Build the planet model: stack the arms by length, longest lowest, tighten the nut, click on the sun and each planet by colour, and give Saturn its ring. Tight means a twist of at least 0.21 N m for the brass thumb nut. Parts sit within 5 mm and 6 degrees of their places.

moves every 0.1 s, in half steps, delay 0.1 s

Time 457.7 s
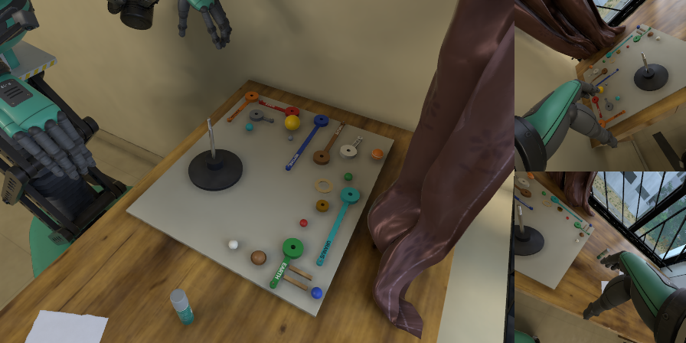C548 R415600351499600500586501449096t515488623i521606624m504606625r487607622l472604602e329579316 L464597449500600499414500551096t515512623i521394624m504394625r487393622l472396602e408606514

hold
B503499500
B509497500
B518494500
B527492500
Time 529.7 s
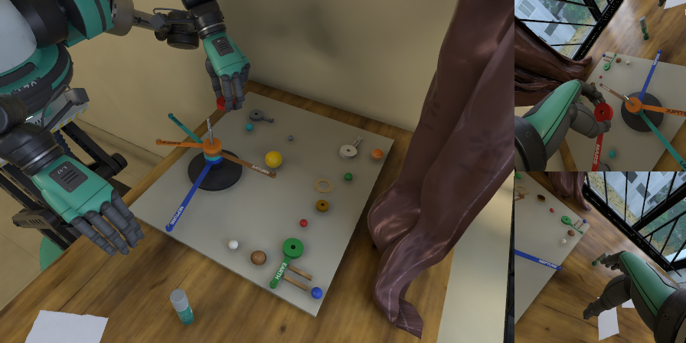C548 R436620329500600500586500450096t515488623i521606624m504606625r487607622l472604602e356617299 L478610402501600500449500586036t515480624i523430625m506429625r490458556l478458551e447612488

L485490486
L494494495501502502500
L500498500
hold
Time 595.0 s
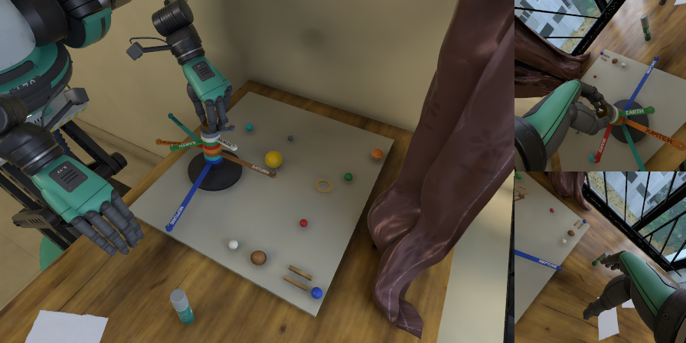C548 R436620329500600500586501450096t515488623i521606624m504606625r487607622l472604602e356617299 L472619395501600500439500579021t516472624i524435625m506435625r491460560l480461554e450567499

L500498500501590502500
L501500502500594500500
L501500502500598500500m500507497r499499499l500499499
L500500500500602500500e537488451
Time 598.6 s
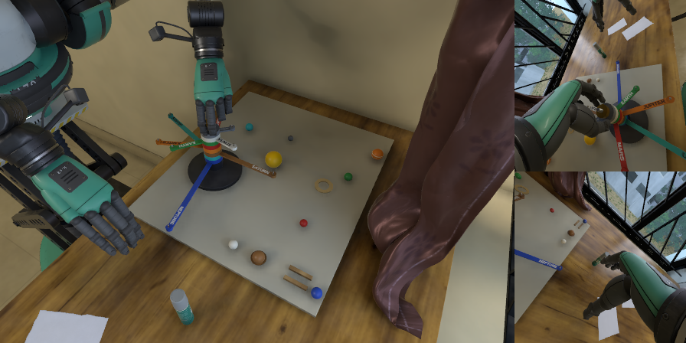C548 R436620329500600500586501450096t515488623i521606624m504606625r487607622l472604602e356617299 L472620395500600500474500597036t515478624i524428625m506428625r490459566l479461560e448566500

Re502500499 L502500499502406499500e517510482
L502498499501402497500
L499498498499396498500
L499498498500392500500
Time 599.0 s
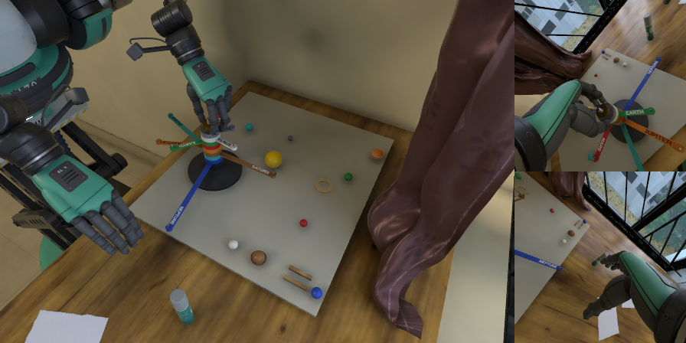C548 R436620329500600500586500450096t515488623i521606624m504606625r487607622l472604602e356617299 L472619395500600500419500558036t515478624i524428625m506428625r490459566l479461560e454565493

L500500500502402499500t500495500i500504500m500505500
L502500499504430499500
L500500500502458499500i500504500m500505500
Lt500499500i500504500m500505500
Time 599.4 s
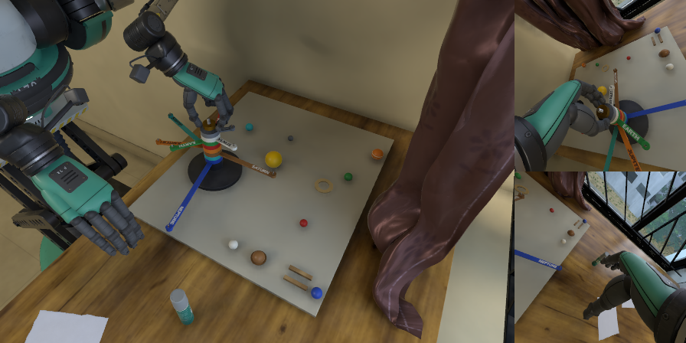C548 R436620328500600500586501450096t515488623i521606624m504606625r487607622l472604602e356617299 L472619394501600499400501502028t515475624i524431625m506432625r490459566l479461560e460560479

Lt500501500i500504500m500505500
Li500504500m500505500
Li500504500m500500499
Li500504500
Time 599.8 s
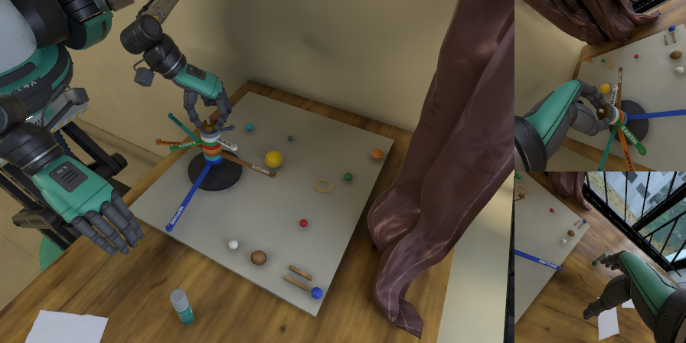C548 R436620329500600500586501450096t515488623i521606624m504606625r487607622l472604602e356617299 L472619395501600499400501497025t514476624i524435625m506436626r490459566l479461560e461560478

L498500501502504499500t501494499i499501500m500504499
L498500501501540502500t501488498i499503499m500507498r500500497l500500498
L498500501501584502500t501492499m500506499
L499500503498606501500t501492498i499504498m500506498r500500497l501500497e453538598
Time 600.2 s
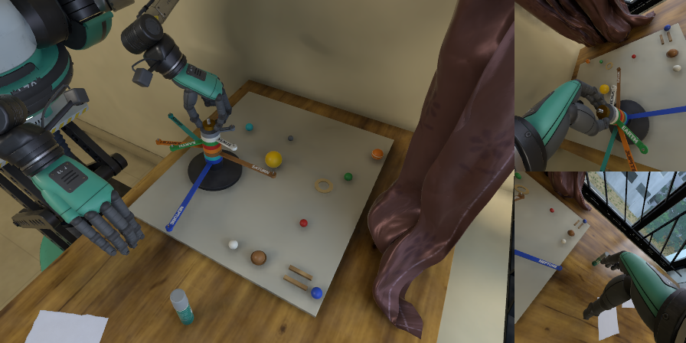C548 R436620328500600500586501450096t515488623i521606624m504606625r487607622l472604602e356617299 L472619395500600500401500517022t515474624i524436625m506436625r490459564l479461559e458563486

L498500501498610501500t500490498i499505499m500507498r500500497
L497500499498600501500t500489497i499507498l501499497
L497500499498586501500t499488497i499508498m500508497r500500497
L498500501498582501500t500486496i499508497l500500498
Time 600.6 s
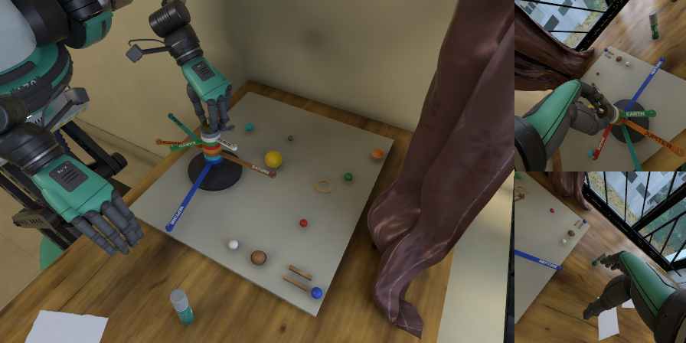C548 R436620329500600500586501450096t515488623i521606624m504606625r487607622l472604602e356617299 L472620395500600501439500579021t515473624i524436625m506437625r491460561l480461555e450569500

L498500501498588501500t500485496m500509497r499500497l500500498
L498500501500594500500i499508498l500500498
L498500501500596500500m500509496r500499498l500499498e522490476
L498500501500598500500
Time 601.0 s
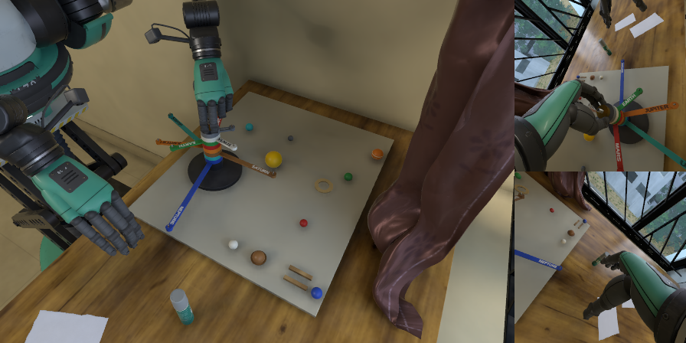C548 R436620329500600500586501450096t515488623i521606624m504606625r487607622l472604602e356617299 L472619394501600501499499600021t515473624i524436625m506437625r490460558l479460553e451570498

L499498503501606502500
L499498503501612502500r499499499l500499499
L499500503499612503500e547492414
L499500503500612500500
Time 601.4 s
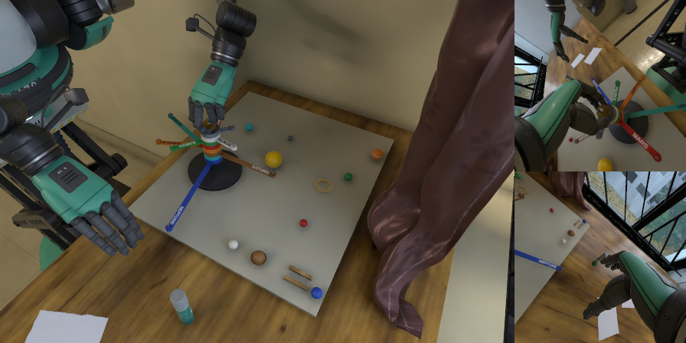C548 R436620328500600500586500450096t515488623i521606624m504606625r487607622l472604602e357617299 L472619394500600500569500573021t515473624i524436625m506437625r490458557l479459551e460568484

L501498502500612500500r500498499
L501498502500608500500e528494408
L501498502500594500500
L501498502502586499500
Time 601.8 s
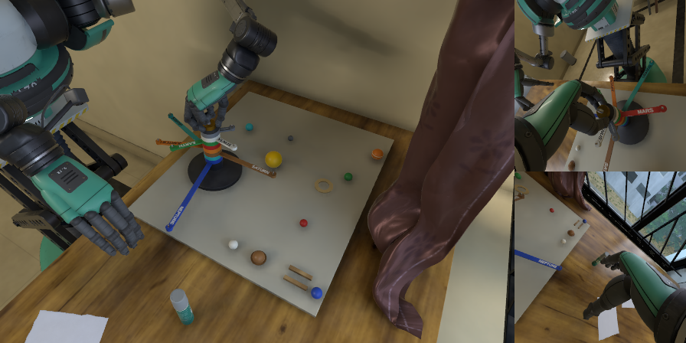C548 R436620328500600500586500450096t515488623i521606624m504606625r487607622l472604602e356617299 L472619394500600499600500503021t514472624i524436625m506437625r490457556l478459551e466567466

L501500502502594499500e508492432
L500498500500606500500e501472437
L500498500500610500500e494450441
L500498500500602500500t500490498i499505499m500506498e490448455
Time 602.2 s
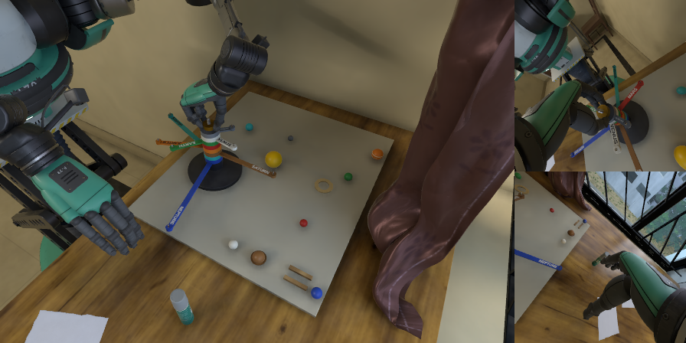C548 R436620329500600500586501450096t515488623i521606624m504606625r487607622l472604602e356617299 L472619394500600499584500445021t514473624i524436625m506437625r490457556l478459551e466565456

L501498502500576500500t500498500i500501500m500501500
L501498502500542500500t500501500i500499500m500499500
L500500500500504500500t500501500i500499500m500499500
L502500499502472499500t500501500i500498500m500498500e500500500
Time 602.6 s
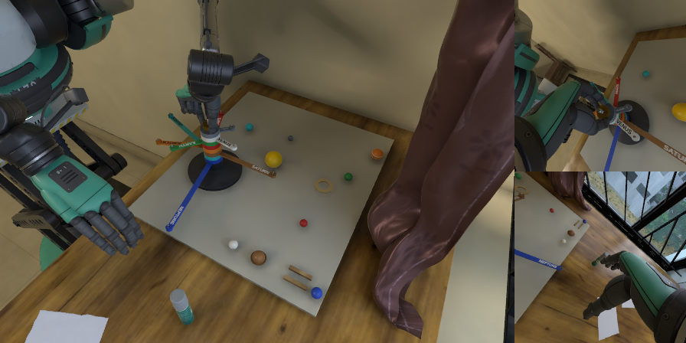C548 R436620329500600500586501450096t515488623i521606624m504606625r487607622l472604602e356617299 L472619395500600500542500409024t514475625i524435626m506436626r490457556l478459551e465559450

L500500500500448500500t500502500i500497500m500498500
L500500500499430498500t500505499i500494499m500493499r500501502l500501502e502506520
L501500502500410500500t500504500i500495500r500502505l501503503
L501498502500398500500t501502500r500501504l500501505e499506551
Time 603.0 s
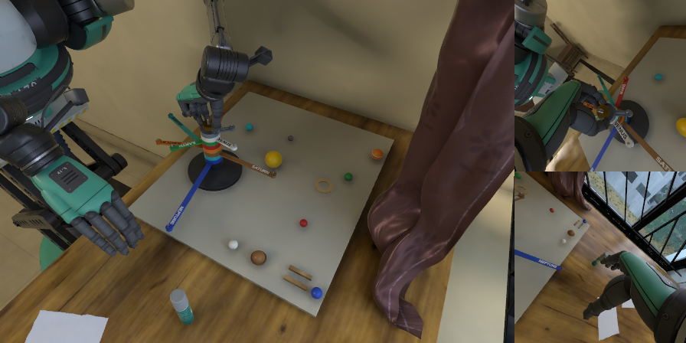C548 R436620329500600500586501450096t515488623i521606624m504606625r487607622l472604602e357617299 L472619394501600500575499434032t514478624i524430625m506431625r490457557l478459552e466560454

L501498502500394500500t501500500r500503504l500501503
L498498501499398498500r500502504l500500502e491500572
L496502501498410501500l501500502
L498500501498426501500t500496500i500505499m500503500r500499504l501500504
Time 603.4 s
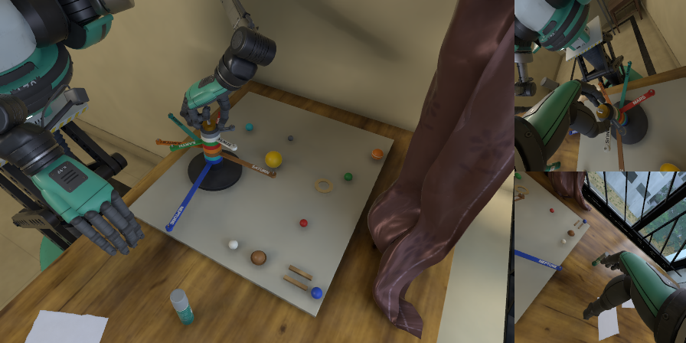C548 R436620329500600500586501450096t515488623i521606624m504606625r487607622l472604602e356618299 L472619395501600501600499502036t515479624i524428626m506428625r490460563l478461556e464561467

L500498500498444501500i500506499m500504500e488498548
L500498500500462500500t500496500i500505500m500504500r500500502
L498498501500482500500t500496500i500504500m500504500
Li499504500m500504500
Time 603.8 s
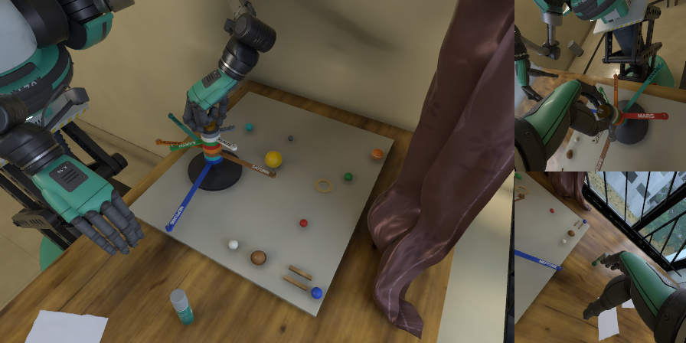C548 R436620329500600500586500450096t515488623i521606624m504606625r487607622l472604602e356617299 L472619395500600500593500538027t515474624i524433625m506432625r490460566l479461560e462561474

L500500500t500501500i499505500m500504500
Li500499500m500504500
Lt500495499i500502499m500501499r500500499l500500499
Lt501488497i499505498m500504498r500500497l500500498
L502500499500530500500t501487497i499506498l501500497
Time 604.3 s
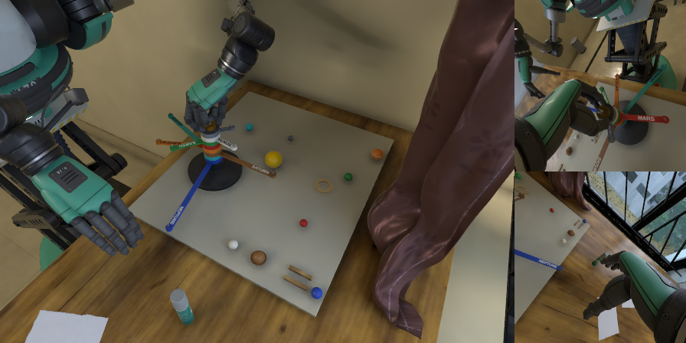C548 R436620329500600500586501450096t515488623i521606624m504606625r487607622l472604602e356617299 L472619395500600500592500538024t515474624i524435625m506435625r490460566l479461559e462561475

L500500500500570500500r500500497
L500500500500586500500t501490498m500505498r500500497l501499497e516496430
L500500500500580500500i499507499r500500497
L500498500500572500500t501488497i499508498m500506498r500500497l500500498
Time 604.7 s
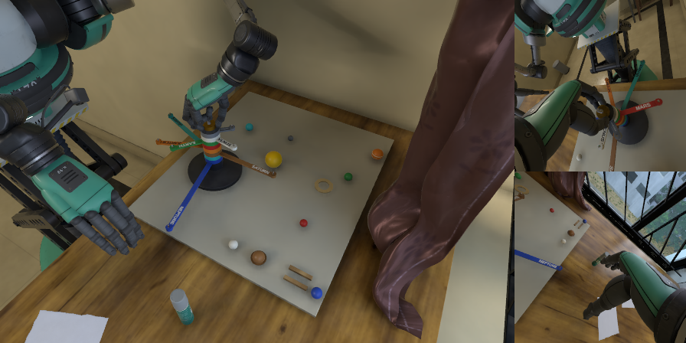C548 R436620328500600500586501450096t515488623i521606624m504606625r487607622l472604602e357618299 L472619395500600500600500493022t515472624i524435625m506435625r490460562l479460556e465561462

L500498500500570500500t500486497i499509498r500500497l500500498e504492451
L500500500500580500500t500489497i499507498m500505498l500500498
L500500500500592500500t500491498i499506499m500504499r500500498e500490452
L500500500500582500500t500496499i499503499m500502499r500499500
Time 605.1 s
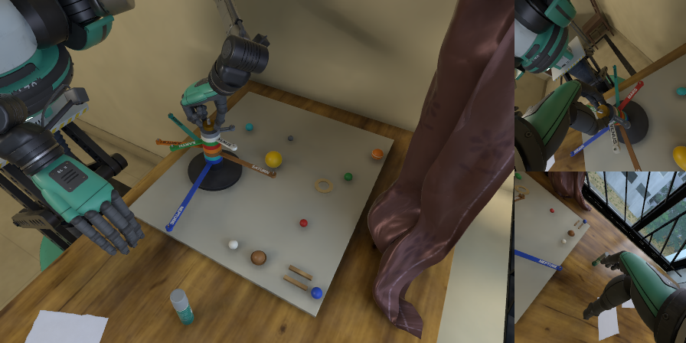C548 R436620329500600500586500450096t515488623i521606624m504606625r487607622l472604602e357617299 L472619395500600499580499440022t515472624i524435625m506435625r490460559l479460553e465559453

L500498500500556500500t501500500i500500499m500500499r500500501l500500501
L498500501500520500500t500501500i500499500m500499500
L500500500502486499500t500502500i500499500m500498500
L500500500502446499500t499502500i500498500m500498500e500502515
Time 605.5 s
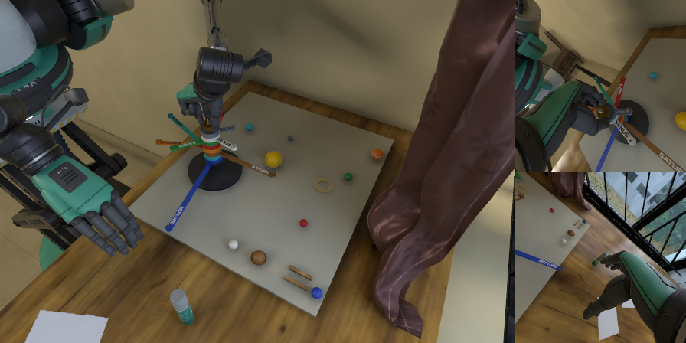C548 R436620329500600500586501450096t515488623i521606624m504606625r487607622l472604602e356617299 L472619395500600500558499419025t516474624i524433625m506434625r491460559l479460554e465559451

L500500500500412500500t500504500i500496500m500496500
L501498502499392498500e499506557
L499500503500388500500t500502500i500497500m500497500r500500502l500500502
L498498501498398501500r500499503l500501504e492502569
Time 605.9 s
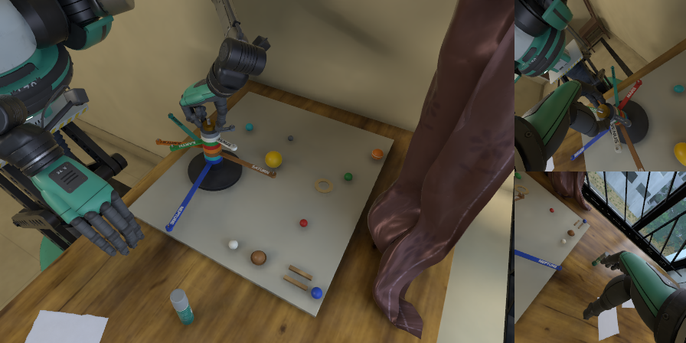C548 R436620329500600500586501450096t515488623i521606624m504606625r487607622l472604602e357618299 L472619395501600501595499469033t516478624i524430625m506430625r491460560l479460554e465561461

L500498500498412501500m500498500r500499503
L500498500499412498500r499499503
L498500501499400498500r499500502l501500502e475506587
L498498501497392499500r500500502
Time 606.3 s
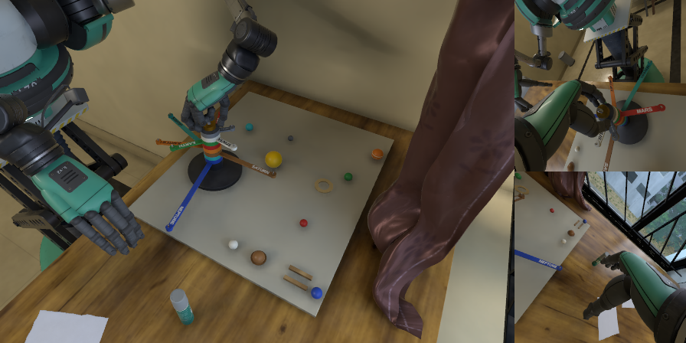C548 R436620329500600500586501450096t515488623i521606624m504606625r487607622l472604602e356617299 L472619394501600501593499536035t516478624i524429625m506428625r490459564l478461558e462562476

L499496503497390499500r500500502l500500501e456504593
Re504506501 L499500503497390499500
L500498500497392499500e453504571
L497500499498402501500e463516556
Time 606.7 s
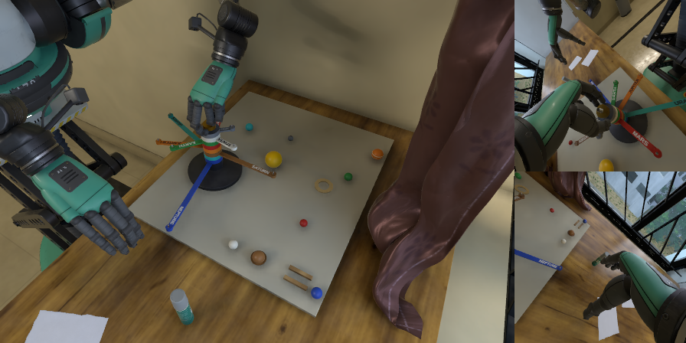C548 R436620329500600500586501450096t515488623i521606624m504606625r487607622l472604602e356618299 L472620395501600501539499592035t516478624i524429625m506428625r490459566l478461559e453563494

L499494496498416501500e473522542
L498500501500418500500
L499500503500414500500e489516518
L500498500499408498500
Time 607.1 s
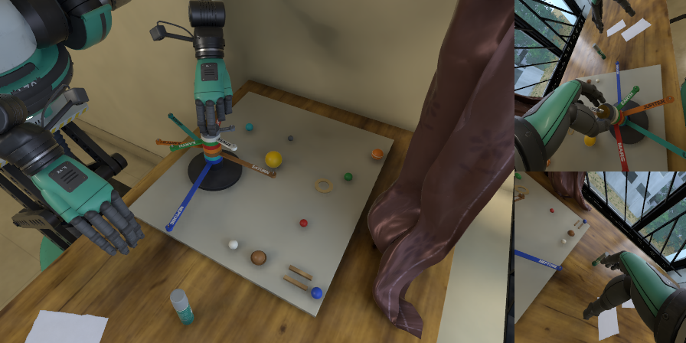C548 R436620329500600500586500450096t515488623i521606624m504606625r487607622l472604602e356618299 L472620395500600500476500597035t516478624i524429625m506428625r490459566l478461559e448567501

L502500499500406500500e517502480
L501498497499406498500t499498500i500502500m500501500
L501500497499424498500t499495500i500505500m500504500
L502498499501448497500
